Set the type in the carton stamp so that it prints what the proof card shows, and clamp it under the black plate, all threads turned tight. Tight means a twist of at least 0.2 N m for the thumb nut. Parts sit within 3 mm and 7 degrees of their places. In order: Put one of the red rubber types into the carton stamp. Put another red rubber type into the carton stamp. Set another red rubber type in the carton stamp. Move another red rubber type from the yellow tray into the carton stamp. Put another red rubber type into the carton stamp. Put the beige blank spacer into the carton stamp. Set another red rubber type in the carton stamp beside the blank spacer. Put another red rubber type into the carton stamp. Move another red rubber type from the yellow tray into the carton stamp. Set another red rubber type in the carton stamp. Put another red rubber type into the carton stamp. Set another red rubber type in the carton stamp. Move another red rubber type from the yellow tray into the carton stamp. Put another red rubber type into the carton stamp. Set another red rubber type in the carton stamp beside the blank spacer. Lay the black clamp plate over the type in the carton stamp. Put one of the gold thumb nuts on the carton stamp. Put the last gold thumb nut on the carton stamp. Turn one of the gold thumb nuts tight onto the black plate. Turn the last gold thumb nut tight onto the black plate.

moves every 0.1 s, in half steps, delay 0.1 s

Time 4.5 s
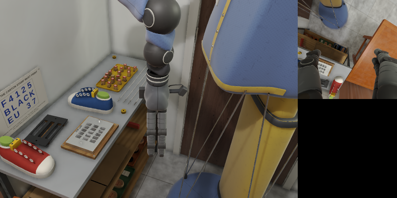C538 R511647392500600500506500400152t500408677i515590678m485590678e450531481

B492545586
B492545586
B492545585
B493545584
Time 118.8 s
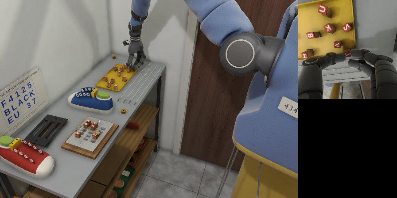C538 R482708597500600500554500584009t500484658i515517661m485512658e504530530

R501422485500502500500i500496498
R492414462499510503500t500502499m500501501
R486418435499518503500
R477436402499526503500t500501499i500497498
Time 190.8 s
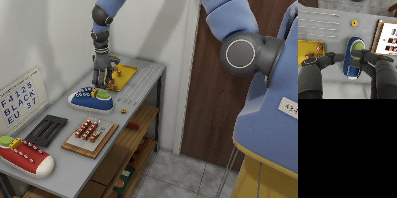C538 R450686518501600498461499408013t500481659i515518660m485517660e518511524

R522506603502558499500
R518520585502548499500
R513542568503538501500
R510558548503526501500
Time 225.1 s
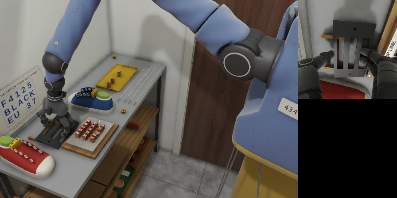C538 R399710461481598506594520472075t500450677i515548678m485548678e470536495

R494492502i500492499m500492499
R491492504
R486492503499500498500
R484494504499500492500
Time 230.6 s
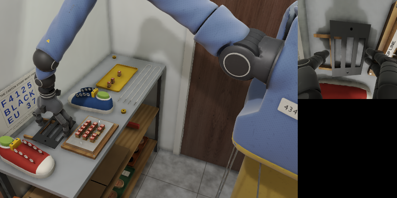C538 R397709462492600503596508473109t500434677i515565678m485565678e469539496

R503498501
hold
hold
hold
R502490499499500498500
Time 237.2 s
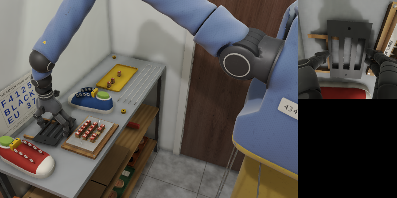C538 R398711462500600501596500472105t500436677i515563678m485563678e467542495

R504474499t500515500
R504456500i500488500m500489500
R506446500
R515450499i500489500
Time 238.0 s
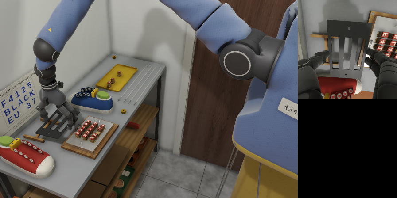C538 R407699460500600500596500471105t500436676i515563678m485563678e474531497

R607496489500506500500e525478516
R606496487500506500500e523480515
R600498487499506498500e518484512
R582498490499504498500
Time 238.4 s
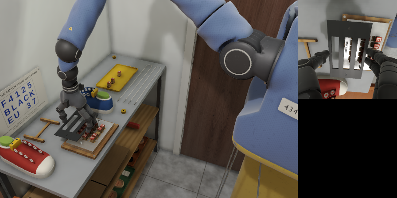C538 R428699457499600501594501467105t500436676i515563678m485563678e480524499

R562498493499504498500
R539500496
R521502498
R510504498t500513500i500490500m500490500
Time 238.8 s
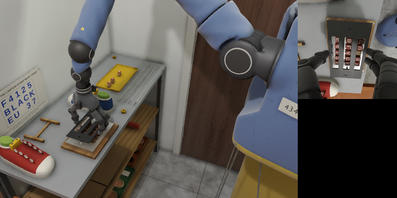C538 R439699456500600500593500465105t500436676i515563678m485563678e484522501

R504504500
R503502501
Ri500490501
hold
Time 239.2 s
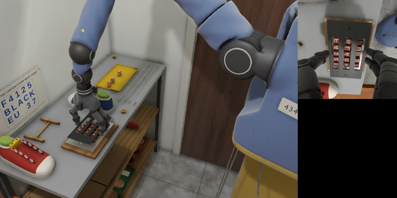C538 R440701456500600500594500465105t500436676i515563678m485563678e483523501

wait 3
Rt500514500i500489500m500489500
hold
Rt500515500
R504498499501500502500
R503504497501500504500t500514501m500489501
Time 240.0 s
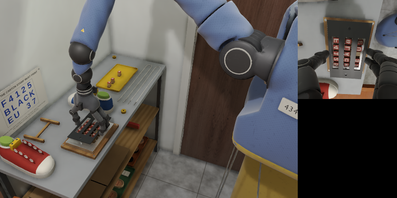C538 R440701456500600500594500465105t500436676i515563678m485563678e483523501

R500506496501500504500
R501506497
R502504499501500502500
R503504501t500516500
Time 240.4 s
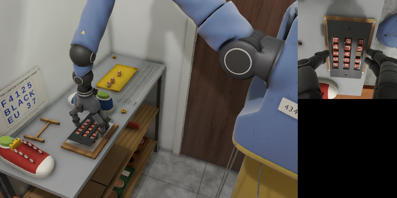C538 R440702455499600501594502465105t500435677i515563678m485563678e482524501

R503502501
R503500501
hold
hold
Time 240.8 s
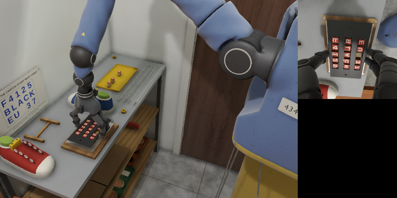C538 R440704455498600501594502465105t500436677i515563678m485563678e481525501

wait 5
R503500501
hold
R503502501
R504502499
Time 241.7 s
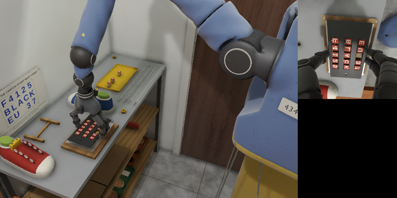C538 R440704455498600501594502465105t500436677i515563678m485563678e481525501

R504502499i500488500m500488500
hold
R503502501
hold
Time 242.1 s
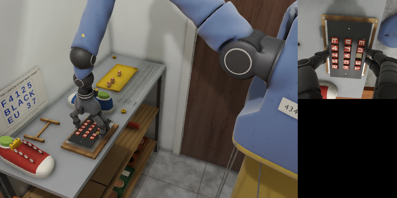C538 R440705455498600501594502465105t500436677i515563678m485563678e480526501

hold
Rt500511500i500492500m500492500
Rt500504500i500497500m500497500
Rt500499500i500501500m500501500
Rt500498500i500502500m500502500
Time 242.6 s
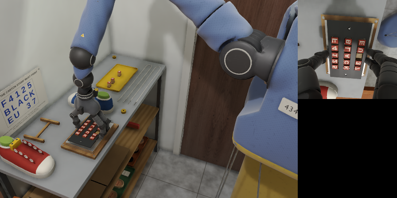C538 R440705455499600501594501465106t500435677i515563678m485563677e480526502

Rt500497500i500504500m500504500
Rt500497500i500505500m500505500
Rt500497500
hold
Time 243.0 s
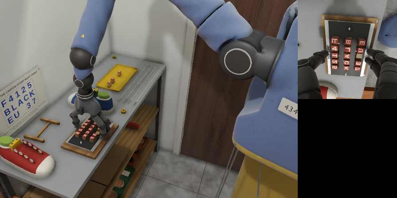C538 R440705455498600501594502465114t500431677i515567678m485567678e480527502

hold
hold
R502494499
R503478501
R504458505t500507500i500494501m500494501
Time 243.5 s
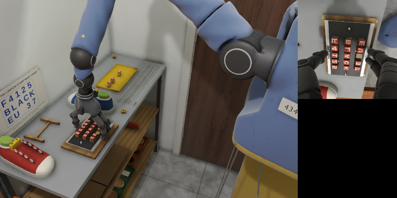C538 R440705455498600501594502465116t500430677i515568678m485568677e480526501

R504432522500504500500t500515500i500486501m500486501
R502416544500508500500t500513500
R502410578501512502500t500507500i500489500m500488500e575428510
R504418610501516502500i500489499m500489499e580434514
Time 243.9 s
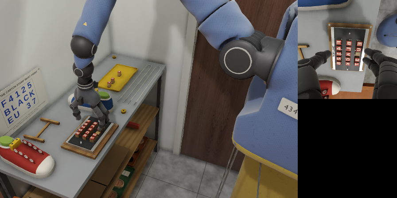C538 R440693460498600501592502462093t500442677i515557678m485557678e489516502

R505444629500518500500t500503500i500489495m500488494
R505472635500520500500t500506500i500488490m500488489
R502492639502520499500t500509499i500486484m500487484
R502496639503520501500t500511491i500488487m500489488
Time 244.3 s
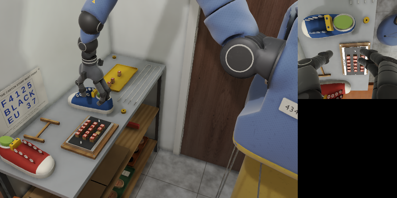C538 R441681485497600501587503450073t500446677i515543673m485542672e506505507

R503496636503520501500t500512486i500490492m500490493
R506496637503520501500t500512485i500491498m500491498
R505496635503520501500t500510490i500494499m500494499
R504496638503520501500t500508495i500495500m500495500
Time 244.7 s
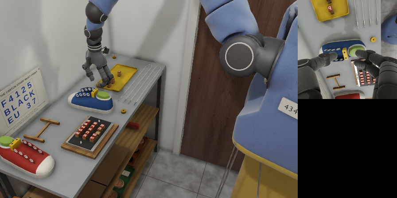C538 R441681515497600502579504438044t500462663i515528660m485528660e513505514

R504496638503520501500t500506499
R503498636503520501500t500505500
R505498635503520503500t500504500
R503496636503520503500t500504500
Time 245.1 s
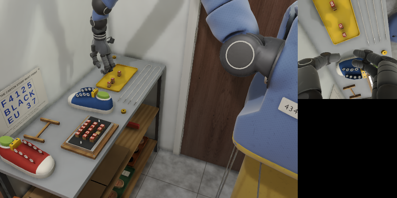C538 R442681545497600503569504427030t500471659i515524660m485523660e517508521

R505496635503520501500t500504499i500498499m500498499
R503498636503522501500t500500499i500499500m500499500
R503498636503522501500t500501500i500501500m500501500
R502496634503520501500i500501500m500501500
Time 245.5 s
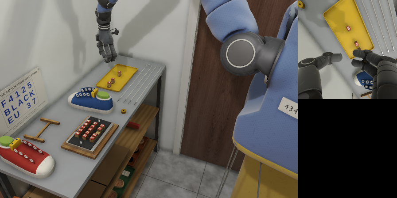C538 R443681574497600504557505418025t500475658i515523660m485522660e518515528

R502496634505520502500
R502496634505520502500
R502498634504520500500
R502500628503520501500
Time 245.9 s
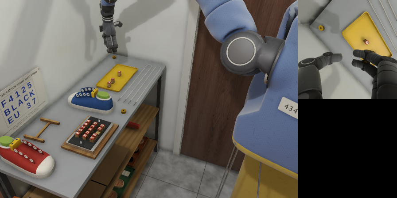C538 R444681604497600506544507410025t500476658i515523660m485523660e518525536

R502514615503518501500
R503532602504516500500
R501556581504512500500
R500574562505508502500
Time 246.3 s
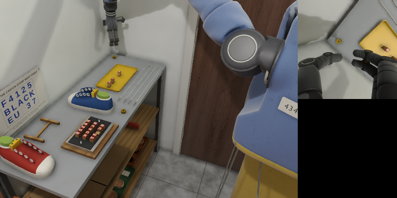C538 R444684630498600506531507405025t500476658i515523660m485523660e515541544

R500582539505506502500
R500578522504504500500
R500558506
R501534497
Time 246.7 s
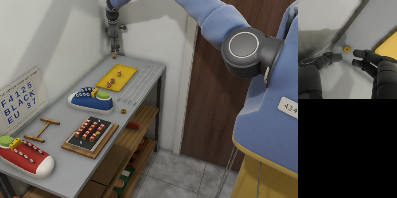C538 R444701640498600507527508404025t500476658i515523660m485523660e512559550

R502514495
hold
hold
hold
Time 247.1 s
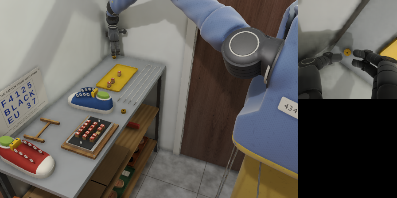C538 R444706641498600508527509404025t500476658i515523660m485523660e511562551

hold
hold
R500496496
R502496493
R502496493
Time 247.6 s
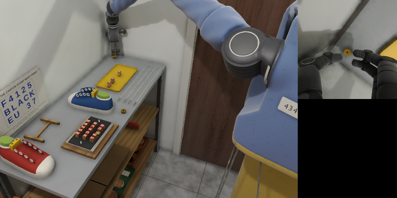C538 R444706641498600509527509404025t500476658i515523660m485523660e511562551

hold
hold
R497518499
R496536501
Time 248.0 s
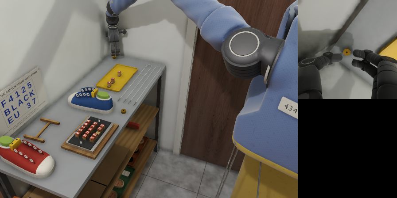C538 R444707640498600509526509404025t500476658i515523660m485523660e511562551

R496540501
R501526502
R501512497
R503504497
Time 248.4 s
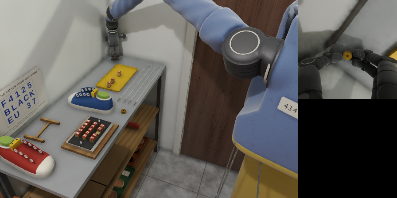C538 R443715641498600508527508404025t500476658i515523660m485523660e509569552

hold
hold
Rt500504500i500496500m500496500
Rt500505500i500495500m500495500
hold
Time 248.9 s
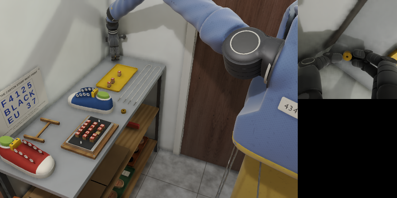C538 R443715641498600509527509404024t500477658i515523660m485522660e509570552

Rt500498500i500495500m500495500
Rt500500499i500498499m500499499
Rt500502499m500499499
Rt500505499i500498499m500498499
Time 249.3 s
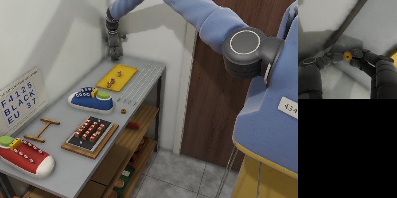C538 R443715641498600509527509404017t500478658i515518660m485517660e509570552

Rt500504499i500497499
hold
Rt500504498i500495498m500496499
hold
Rt500505498
R503494497t500506498i500494498m500495498
R503488497
R501474497t500507497i500493497m500494497
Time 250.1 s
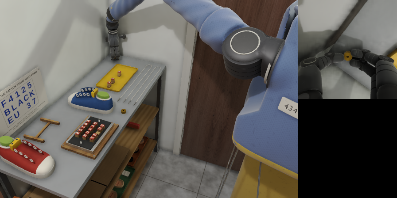C538 R443715641498600509527509404014t500480658i515518660m485517660e509570552

R502458493
R504438477498496501500t500506497e510472498
R504422455498492501500i500494497m500495497e520448497
R506414427498484501500e535430495
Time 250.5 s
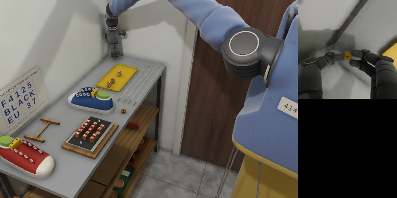C538 R443708639498600509528509404014t500480659i515518660m485517660e511562551

R503414398497478499500i500493497e536420488
R503420379497474499500t500507496m500494497e527414477
R503434370497470497500i500493496e515418466
R503460368497470497500
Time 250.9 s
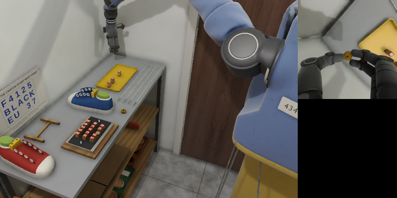C538 R444690620496600508541509409014t500480659i515518661m485516660e521541548

R503482368495470498500
R503496370495470498500
R503498370495470498500
R505498367497470497500e499480485
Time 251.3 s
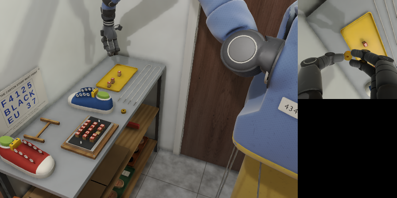C538 R444685593496600506560507420014t500480659i515518660m485516660e524526540

R505498367497470499500e500486489
R505498367497470499500e492486484
R503498368497472497500
R503496370497472497500
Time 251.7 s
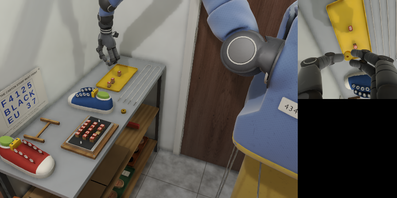C538 R445685565496600504576506436014t500480659i515518660m485516660e525519536

R503498370497470497500t500506497i500494497m500495498
R504498372497470499500
R503498370497470499500
R504498372497472497500t500505498m500496498
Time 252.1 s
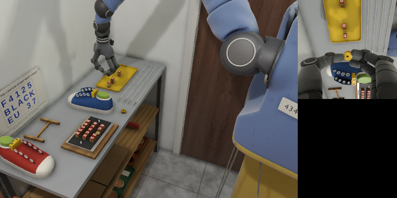C538 R445685538497600503588504454014t500480659i515518660m485516660e522514530

R505498369497472497500t500504498i500495498
R504498372497470497500
R504498372499470498500m500497498
R504498372499472498500
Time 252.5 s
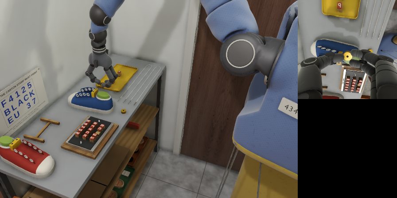C538 R445685510498600501596502474014t500480659i515518660m485516660e516512524

R504498378499474498500
R504496387497474499500
R505498402497478499500
R506510421497482499500
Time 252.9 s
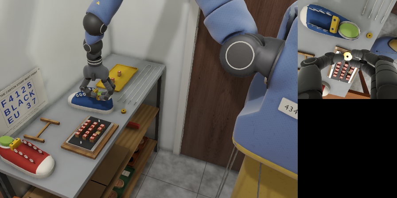C538 R446686487499600501600501491014t500480659i515518660m485516660e508512518

R505526440499486498500
R502544461499490498500
R501556476498494501500
R503548490498498501500
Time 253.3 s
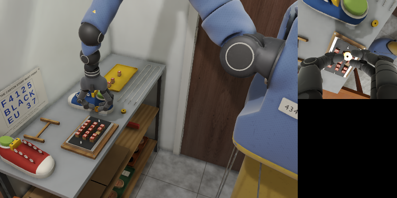C538 R446691471500600501600499505014t500480659i515518660m485516660e498518515

R504528499
R504510499t500505497i500495497m500496498
R504500499t500504498i500496498m500497499
hold
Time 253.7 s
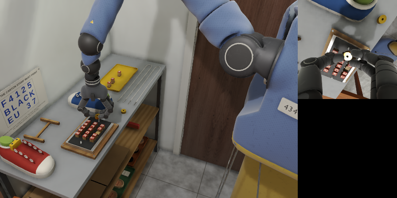C538 R446699470501600500600499506014t500480659i515518660m485516660e494524516

hold
hold
hold
R503496501
R503496503
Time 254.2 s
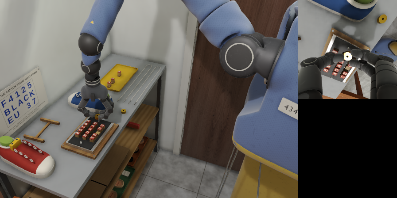C538 R446699469500600500600500505014t500480659i515518660m485516660e494524516

R503498503
hold
hold
hold
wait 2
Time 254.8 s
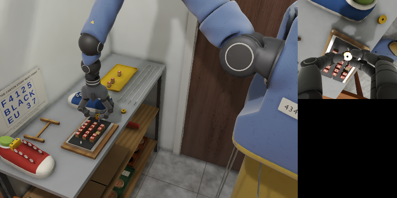C538 R446699470500600500600500505014t500480659i515518660m485516660e494524516

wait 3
R504504509500500506500
R506514517500500511500
R508516514499500509500
R504514505
